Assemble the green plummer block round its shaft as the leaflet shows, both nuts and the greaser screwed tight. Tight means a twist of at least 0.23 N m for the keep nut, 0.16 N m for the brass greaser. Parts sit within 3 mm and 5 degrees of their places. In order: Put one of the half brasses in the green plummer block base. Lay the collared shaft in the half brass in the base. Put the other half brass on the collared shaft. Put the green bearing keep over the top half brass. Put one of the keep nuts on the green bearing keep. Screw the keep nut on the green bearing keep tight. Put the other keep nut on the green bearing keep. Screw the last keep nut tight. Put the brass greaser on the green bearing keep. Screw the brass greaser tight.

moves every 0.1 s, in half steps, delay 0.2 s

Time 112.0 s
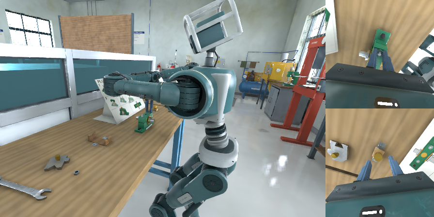C518 R488587549500600500405500470049e561516562 L482581479500600500597501475016e448530412

hold
hold
L500500500
L500500500500484500500
L500500500500454500500e500496500
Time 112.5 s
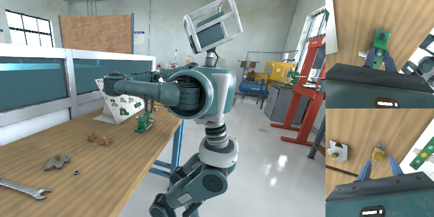C518 R488587549500600500405500470049e561516562 L482581479500600500597500474027e448530412

L500500500500426500500
L499500502501406503500
Re500502500 L500500500501394503500e500494500
L500500500499392502500
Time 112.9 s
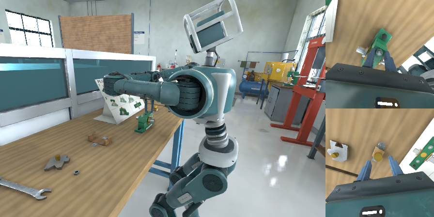C518 R488587549500600500405500470049e561516562 L482581479500600499600500506027e448530412

L498500499499392502500
L500500500501390503500
L500500500501390503500e500496500
L500500500500392500500
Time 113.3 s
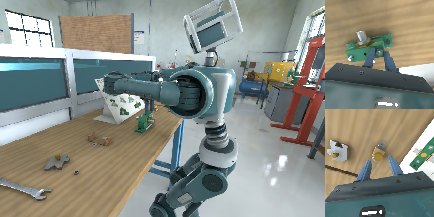C518 R488587549500600500405500470049e561516562 L482581479500600499565500576027e448529412

L500500500500392500500
Re501500498 L500502500499390502500e500494500
L500500500499390502500
L500498500501390503500
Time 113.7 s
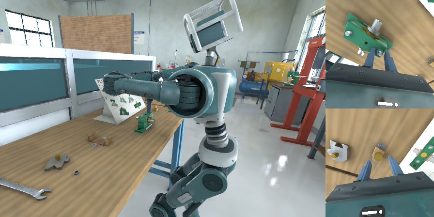C518 R488587549500600500405500470049e561516562 L482581479500600500488500599027e448529412

L500498500501390503500
L500500500499392502500e500494500
L500500500500392500500
L500500500502390501500
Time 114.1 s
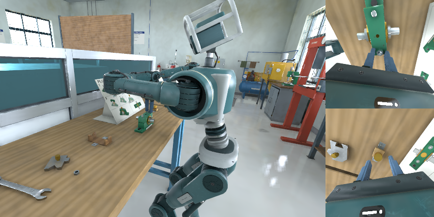C518 R488587549500600500405500470049e561516561 L482581479500600500419500558027e448528412

L500502500499392502500
L500500500499392502500e501492503
Re501508503 L502500501499402502500
L500500500502424501500
